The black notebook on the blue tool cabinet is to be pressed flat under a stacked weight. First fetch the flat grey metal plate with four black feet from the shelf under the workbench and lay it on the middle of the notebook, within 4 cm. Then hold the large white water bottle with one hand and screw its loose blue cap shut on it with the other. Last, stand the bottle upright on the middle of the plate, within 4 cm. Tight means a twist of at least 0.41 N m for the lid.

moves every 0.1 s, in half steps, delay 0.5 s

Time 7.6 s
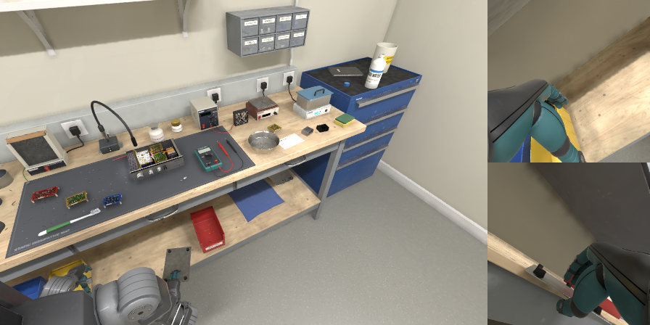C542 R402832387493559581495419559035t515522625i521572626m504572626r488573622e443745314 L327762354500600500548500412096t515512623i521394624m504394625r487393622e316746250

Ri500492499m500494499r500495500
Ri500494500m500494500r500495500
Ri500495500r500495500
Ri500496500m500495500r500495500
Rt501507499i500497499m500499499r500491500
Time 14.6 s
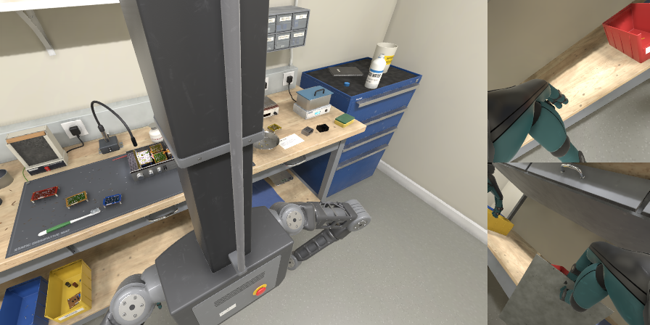C542 R509784399447579530432438539000t516537623i521547625m507547623r489546620e608693390 L396789351500600500550500413096t515512623i521394624m504394625r487393622e393707245

B497445503
B497450502
B497454502
B498459502
B499465502
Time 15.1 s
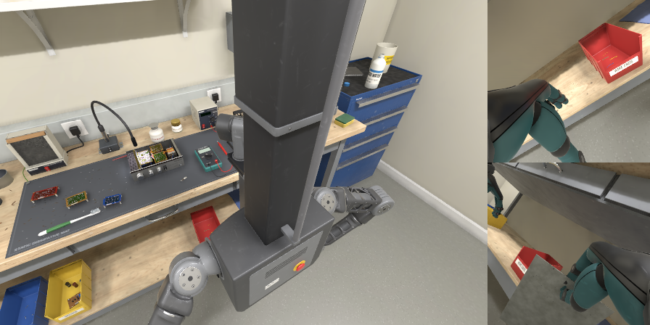C542 R543784418446579530431438538000t516537623i521548625m504547623r489545620e639693408 L430789368501600500551500414096t515512623i521394624m504394625r487393622e426707261

B498471501
B498476501
B499482501
B500489500
hold
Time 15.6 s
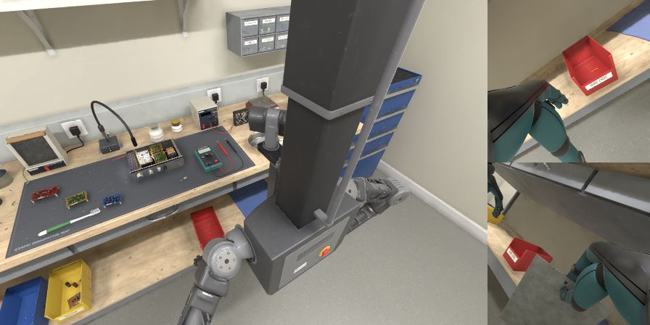C542 R563784428446579529431439538000t516537623i521548625m504547623r489545620e662693421 L450789378501600500551500414096t515512623i521394624m504394625r487393622e449707273

Rt499531485i496474484 B500497500
B499493501
B499486501
B499479501
B498473501
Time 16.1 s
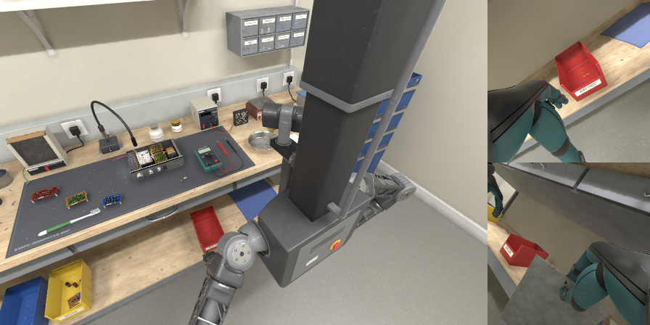C542 R573784434446579529431439538000t516537623i521548625m504547623r489545620e672693427 L460789383501600500552500414096t515512623i521394624m504394625r487393622e460707278

B498467501
B498462502
B497457502
B496452502
B497447502
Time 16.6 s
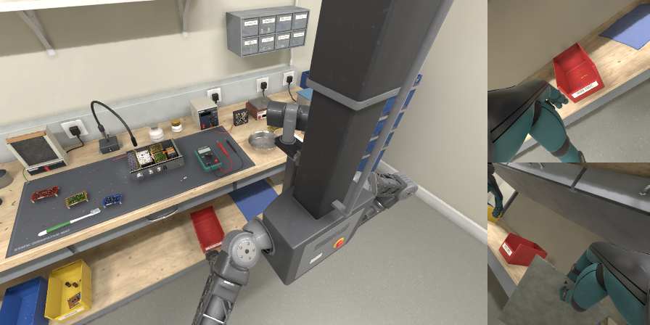C542 R576784436446579529431438538000t516537623i521547625m504547623r489546620e676693430 L463789384500600500552500415096t515512623i521394624m504394625r487393622e464707280

B497442503
B495439503
B495435503
B495432503
B495429503
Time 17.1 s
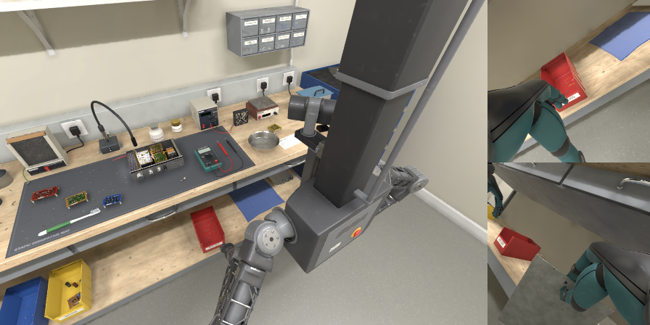C542 R596784447446579529431438537000t516537623i521547625m504547623r489546620e694693440 L484789395500600500552500415096t515512623i521394624m504394625r487393622e483707289

B494427503
B494426503
B494424504
B493423504
B493423503
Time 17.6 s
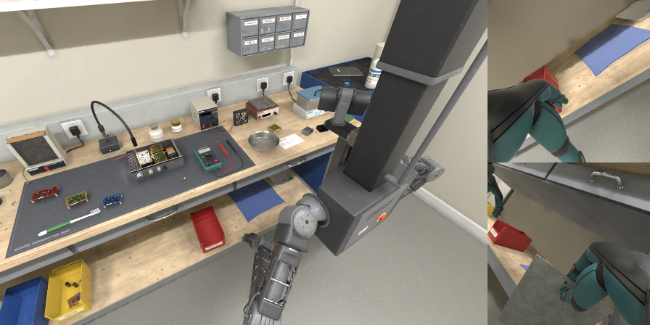C542 R625784463445579528430438536000t516537623i521547625m504547623r489546620e722693457 L513789410500600500553500415096t515512623i521394624m504394625r487393622e513707303

B493424503
B493424503
B493425504
B493427504
B493430503
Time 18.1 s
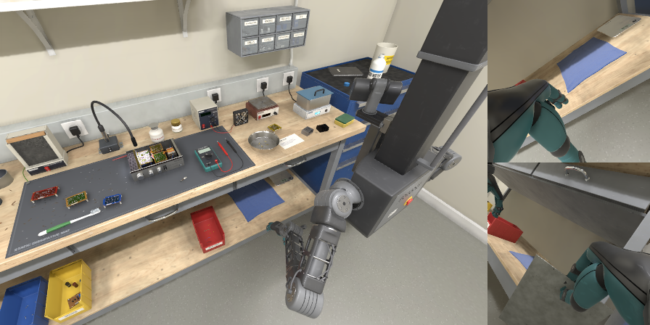C542 R659784482445579527430438536000t516537623i521547625m504547623r489546620e755693476 L548789427500600500554500416096t515512623i521394624m504394625r487393622e548707320

B493432503
B493435503
Rt499531485i496473484r500497498 B493439503
B494443502
B494448502
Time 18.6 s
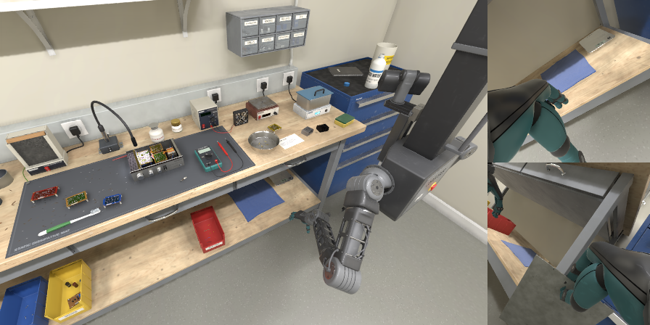C542 R693784501445579527429438535000t516537623i521547625m504547623r489546620e789693496 L583789445501600500555500417096t515512623i521394624m504394625r487393622e584707338

B494452502
B495457502
B496463502
B496469502
B497474501
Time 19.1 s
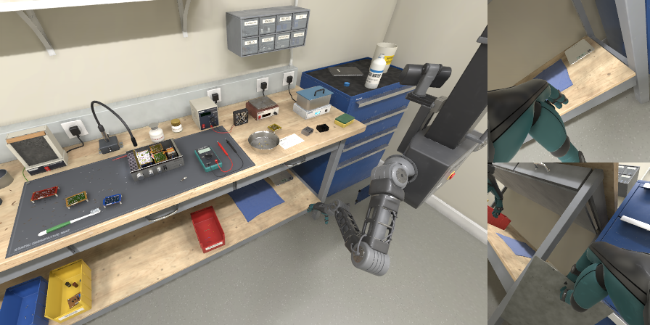C542 R721784516444579526429439534000t515537623i521547625m504547623r488546620e818693513 L612789459501600500556500417096t515512623i521394624m504394625r487393622e615707353

B498479501
B498486500
B499492500
hold
hold
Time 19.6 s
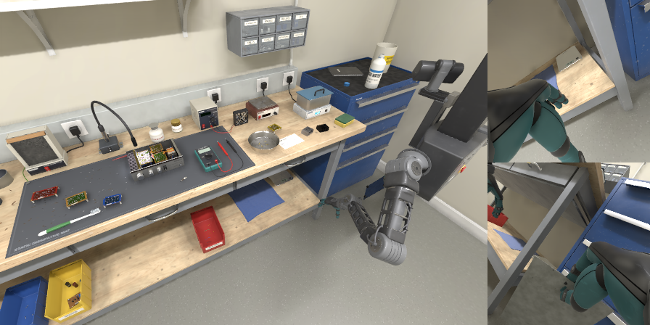C542 R739784526444579526429438533000t515536623i521547625m504547623r488546620e837693524 L629789468501600500557500418096t515512623i521394624m504394625r487393622e634707362

hold
hold
hold
hold
hold
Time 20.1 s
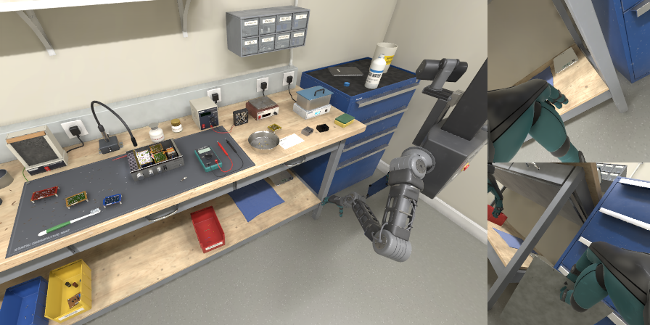C542 R743784528444579526429438533000t515536623i521547625m504547623r488546620e842693528 L634789470500600500557500418096t515512623i521394624m504394625r487393622e640707365

hold
hold
hold
hold
R501494502 L500496500
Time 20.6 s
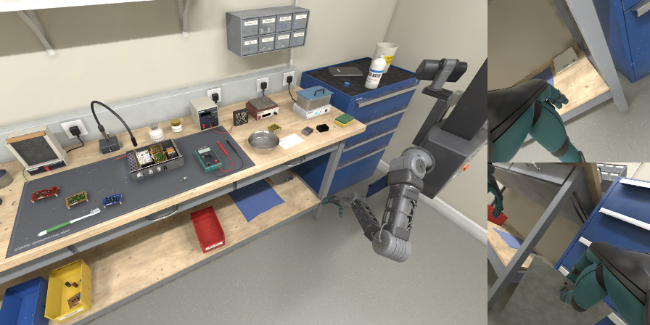C542 R743784528444579526429438533000t515536623i521547625m504547623r488546620e842693527 L634789470501600500557500418096t515512623i521394624m504394625r487393622e640707365

R500484500e500484500 L500486500e500486500
R500474500e500474500 L500474500e500474500
R500464500e500464500 L500466500e501464502
R500456500e501456502 L500458500e500460500
R500444500e502448506 L501448502e497454500
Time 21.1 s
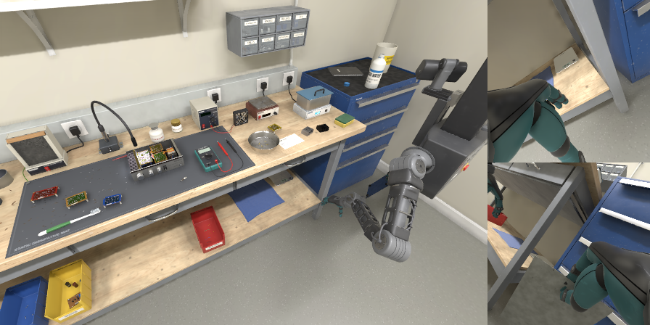C542 R743784528444579526429438533000t515536623i521547625m504547623r488546620e842693528 L634789470500600500557500418096t515512623i521394624m504394625r487393622e640707365

R500446500e502448506 L500448500e497454500
R501454502e500454503 L498456501e499456498
R500458500e500458500 L498460501e500458500
R500456500e500456500 L500458500e500458500
R500454500e501454502 L500456500e500456500
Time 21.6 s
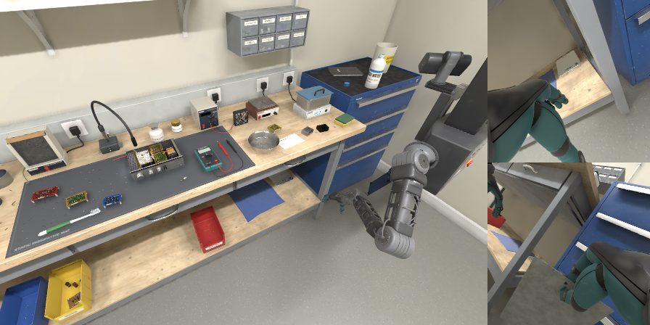C542 R743776528444579526429438534000t515536623i521547625m504547623r488546620e842685528 L633782470500600500557500418096t515512623i521394624m504394625r487393622e640700365

R500452500e501454502 L500454500e500456500
R500456500e500456500 L500458500e500458500
R500460500e502458499 L500462500e500460500
R500460500e500460497 L500462500e501460502
R500456500e500456500 L500458500e500458500
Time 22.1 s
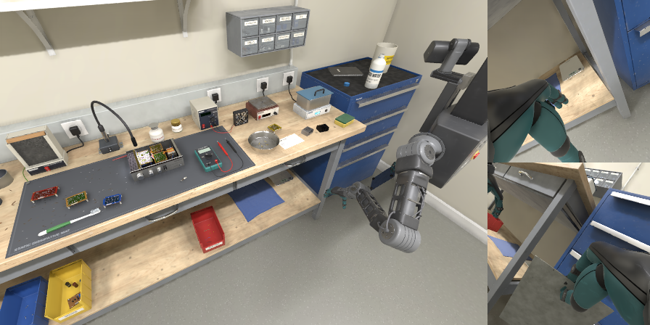C542 R743763528444579526429438533000t515536623i521547625m504547623r488546620e842673529 L634768470501600500557500418096t515512623i521394624m504394625r487393622e640689365

R501454502e501454502 L500456500e500456500
R501454502e501454502 L500456500e500456500
R500456500e500456500 L500458500e500458500
R500458500e500458500 L500458500e500460500
R500460500t499531485i496473483e500460500 L500460500e500462500
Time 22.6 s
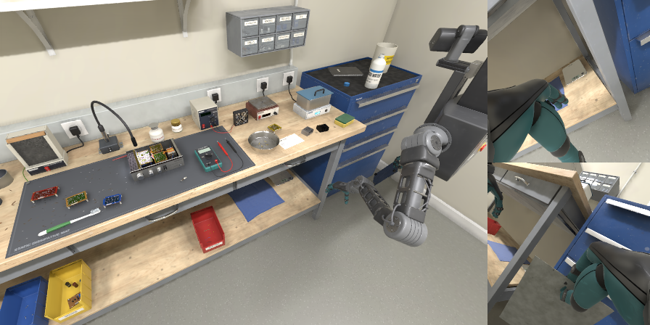C542 R742753528444579526429438533000t515536623i521547624m504547623r488546620e842662528 L633759470500600500557500418096t515512623i521394624m504394625r487393622e640678365

R502460499e500460500 L501462502e501462502
R500456500e500456500 L501460502e501458502
R500454500e500454500 L498456501e500456500
R500458500e500458497 L498460501e500458500
R500466500e501464494 L500468500e504462502
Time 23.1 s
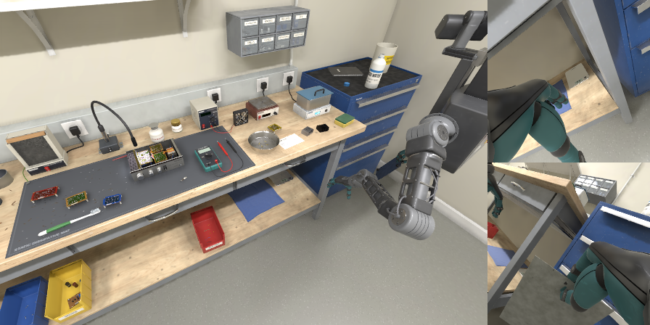C542 R743741528444579526429439533000t515536623i521547624m504547623r488546620e843651529 L633746470500600500557500418096t515512623i521394624m504394625r487393622e640666365

R500478500e499474496 L500478500e504472502
R503488500e499488498
hold
R500496500
hold
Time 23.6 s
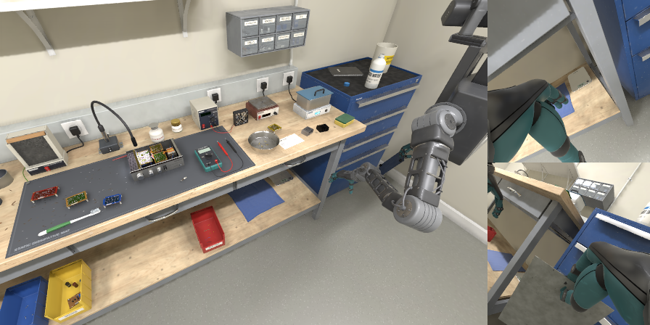C542 R743730528444579526429438533000t515536623i521547624m504547623r488546620e842641528 L633736470500600500557500418096t515512623i521394624m504394625r487393622e640656365

hold
hold
R500494500 L500494500
R500484500e501486502 L500486500e500486500
R501474502e500474500 L500476500e500476500
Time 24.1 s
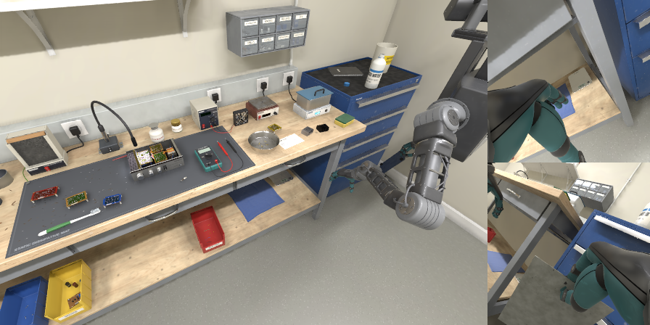C542 R743729528444579526429438533000t515536623i521547624m504547623r488546620e842637528 L633734470500600500557500418096t515512623i521394624m504394625r487393622e640652365

R501464502e500464500 L501466502e501464502
R500456500e500456500 L501458502e500458500
R500446500e501448504 L500448500e499452498
R500444500e502448506 L500446500e498452497
R500450500e501452504 L500452500e497454500
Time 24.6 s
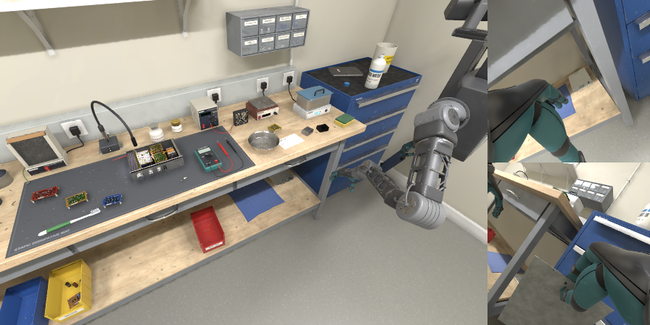C542 R743727528444579526429438534000t515536623i521547624m504547623r488546620e842636528 L633732470500600500557500418096t515512623i521394624m504394625r487393622e640651365

R500452500e500452503 L500454500e497454500
R500454500e500454500 L500456500e500454500
R500452500e500452500 L500454500e500454500
R500454500e500454500 L500456500e500456500
R501452502e501452502 L500454500e500456500
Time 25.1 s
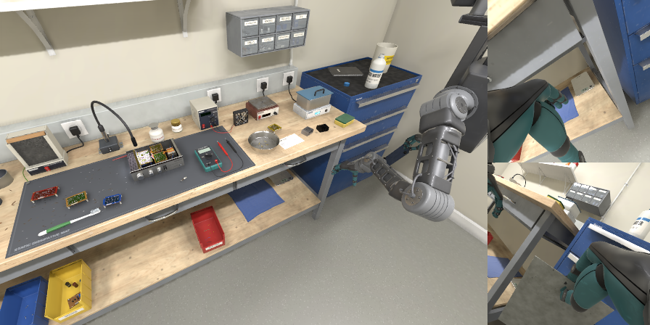C542 R743714528444579526429438533000t515536623i521547624m504547623r488546620e843625528 L634720470501600500557500418096t515512623i521394624m504394625r487393622e640640365

R501456502e500456500 L500458500e500458500
R502454499e500456500 L500456500e500458500
R500458500e500458500 L500460500e500460500
R500460500e500458500 L500460500e500460500
R500458500e500458500 L500460500e500460500
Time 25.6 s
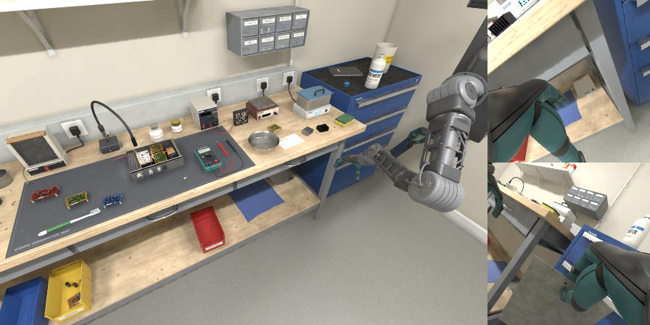C542 R743704528444579526429438533000t515536623i521547624m504547623r488546620e842613529 L634709470500600500557500418096t515512623i521394624m504394625r487393622e640628365

R500456500e500456500 L498458501e500460500
R500456500e500456500 L500460500e500458500
R500456500e500456500 L500458500e501458502
R500456500e500456500 L500456500e500458500
R500458500e500458500 L500460500e500460500
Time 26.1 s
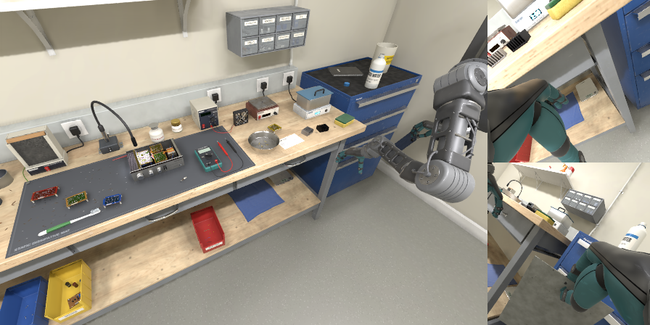C542 R743692528444579526429438533000t515536623i521547624m504547623r488546620e842602529 L634697470500600500557500418096t515512623i521394624m504394625r487393622e640617365

R500458500e500458500 L500460500e500460500
R500460500e499460498 L501462502e501460502
R502468499e500466493 L500470500e504464502
R501480502i496472482e501476494 L500482500e504476502
R501490502 L500492500
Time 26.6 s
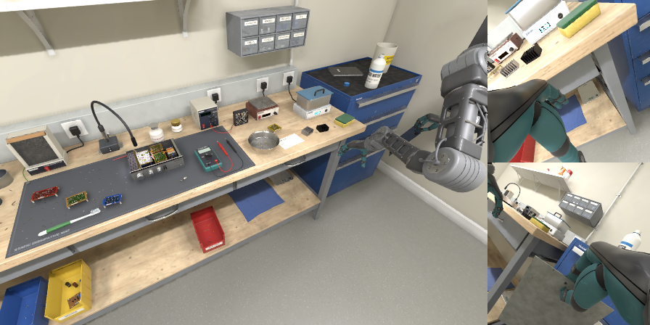C542 R743681528444579526429438533000t515536623i521547624m504547623r488546620e843591529 L633686470500600500557500418096t515512623i521394624m504394625r487393622e640606365

hold
hold
hold
hold
hold
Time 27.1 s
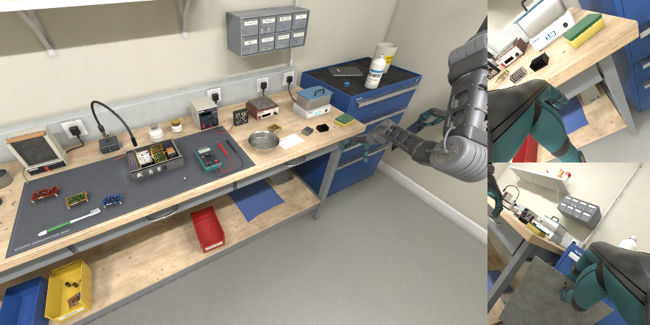C542 R743674528444579526429438533000t515536623i521547624m504547623r488546620e842583527 L633679470500600500557500418096t515512623i521394624m504394625r487393622e640597365

Re491500519
Re485500531
Re485498533
R500498500e486500528
Re487498527
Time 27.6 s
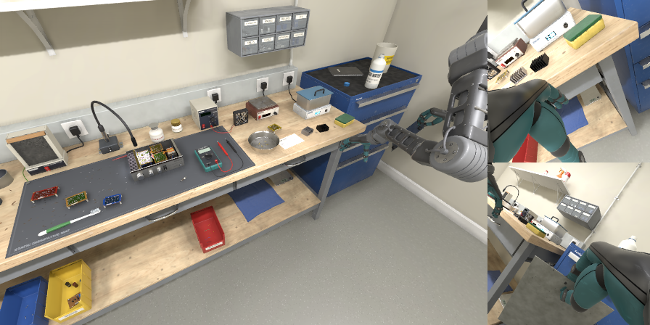C542 R743673528444579526429438533000t515536623i521547624m504547623r488546620e842582528 L633679470500600500557500418096t515512623i521394624m504394625r487393622e640597365

Re488498524
Re487500522
Re487500522
Re488498521
Re489498518
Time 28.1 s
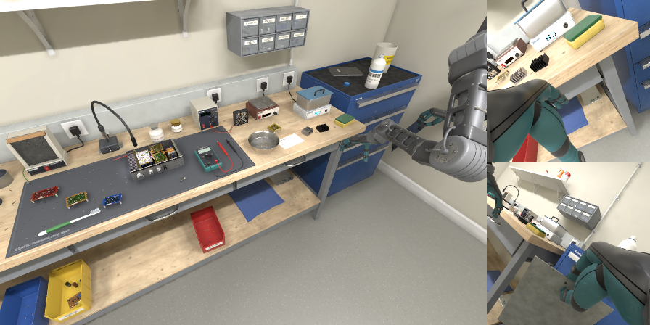C542 R743673528444579526429438534000t515536623i521547624m504547623r488546620e840582534 L633679470500600500557500418096t515512623i521394624m504394625r487393622e640597365

Re489500518
Re487500519
Re487500519
R501498502e486500518
Re487500517
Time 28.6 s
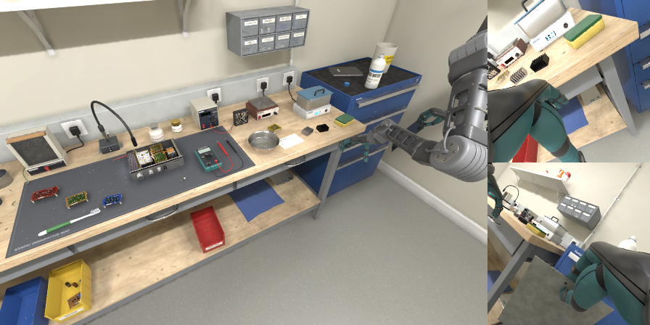C542 R743673528444579526429438533000t515536623i521547624m504547623r488546620e836582540 L633679470500600500557500418096t515512623i521394624m504394625r487393622e640597365

R507478520500498497500
R518446549498496494500
R529422573496496491500
R529414580496494491500
R527414577497494490500
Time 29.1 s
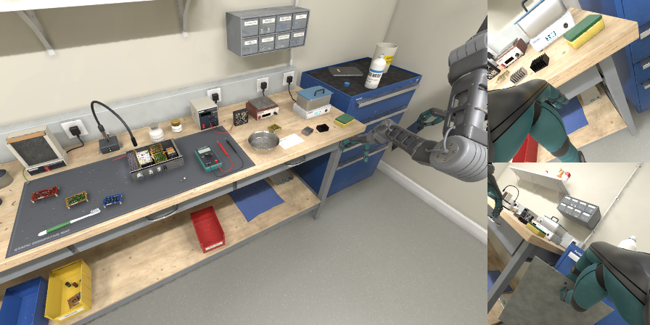C542 R743673528444579526429438534000t515536623i521547624m504547623r488546620e833582544 L633679470500600500557500418096t515512623i521394624m504394625r487393622e640597365

R526416575497494490500
R527416577496494491500e510384460
R527418577496496491500
R525418578498496491500
R524416577498494491500
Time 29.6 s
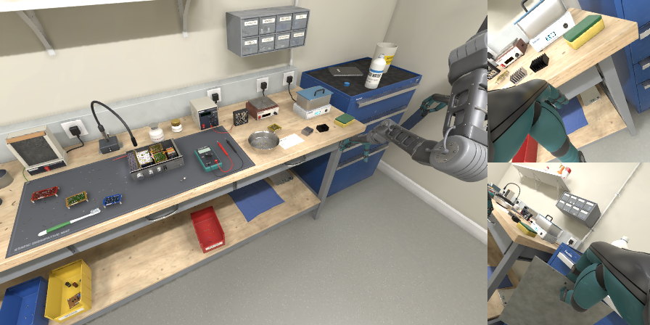C542 R748658542449583521423445532000t515536623i521546624m504547623r488546620e837561546 L634679470501600500557500418096t515512623i521394624m504394625r487393622e640597365

R522416578497496492500
R522416578497500492500
R520416577496506495500
R517414577500516500500
R514416577502524503500
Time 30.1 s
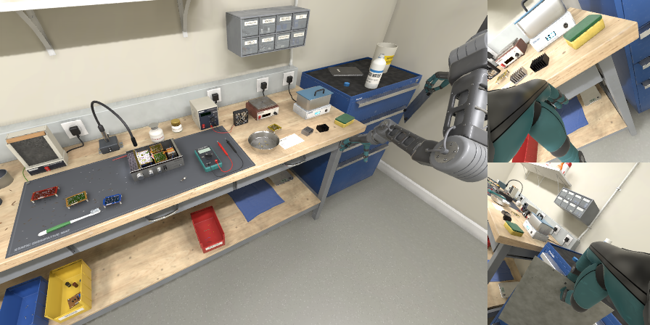C542 R755637562456588516417453530000t515536623i521546624m504547623r488546620e839531537 L633679470500600500557500418096t515512623i521394624m504394625r487393622e640597365

R513416575504526505500
R508416576501526504500
R502418578501526504500
R489426583504526505500
R475434585504526505500
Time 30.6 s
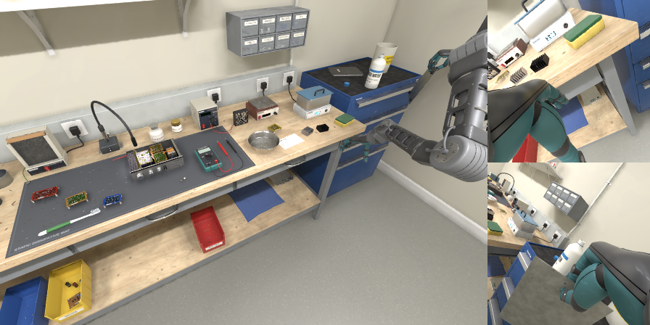C542 R761616581461591517416458535000t515536623i521546624m504547623r488546620e832510530 L633679470500600500557500418096t515512623i521394624m504394625r487393622e640597365

R458446585506518508500
R444460586508508511500
R429476582510500510500
R420488576510498510500
R414498573510498510500
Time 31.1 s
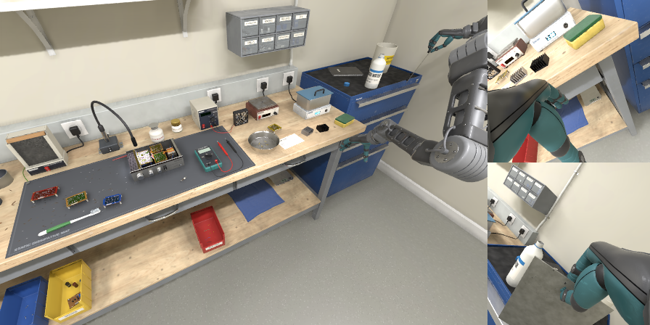C542 R761596602463589526428455553000t515536623i521546624m504547623r488546620e829502523 L633679470500600500557500418096t515512623i521394624m504394625r487393622e640597365

R412502569510498510500
R409506569510496510500
R411510568511496512500
R415514570508496511500
R413518571508494511500e429672555
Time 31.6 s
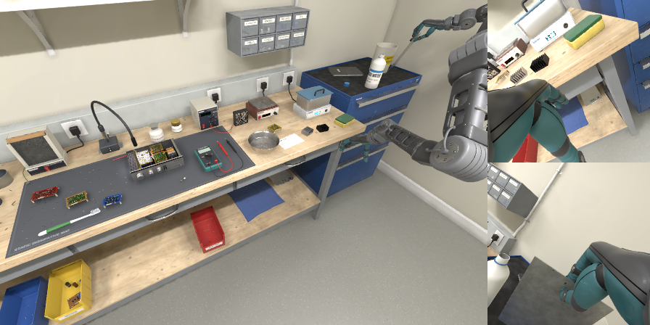C542 R744588624458584534435446553000t515536623i521546624m504547623r488546620e835518535 L633679470500600500557500418096t515512623i521394624m504394625r487393622e640597365

R409522569508492511500e406650551
R409528569510492510500e393620546
R408530567510492510500e381600540
R408532567511490512500e369588531
R408534567511490512500
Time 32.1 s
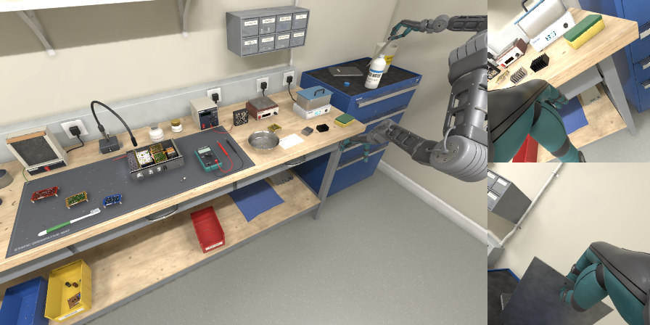C542 R722590642450578538439437548000t515536623i521546624m504547623r488546620e832559553 L634679470500600500557500418096t515512623i521394624m504394625r487393622e640597365

R408536567510492510500
R426528552507494510500
R461512524
R491502504
hold
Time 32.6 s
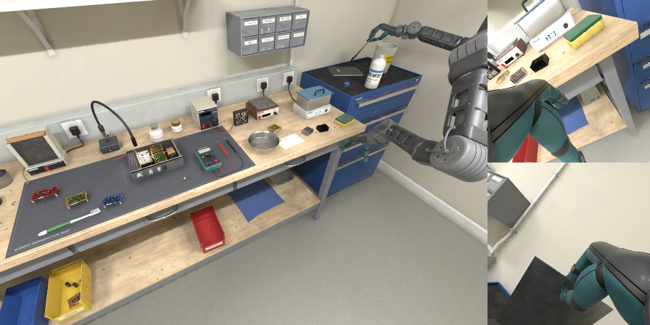C542 R699598660440570539442429539000t515536623i521546624m504547623r488547620e804590565 L633679470500600500557500418096t515512623i521394624m504394625r487393622e640597365

hold
R486506508503504500500
R478516514503506500500
R481526511
R494526505
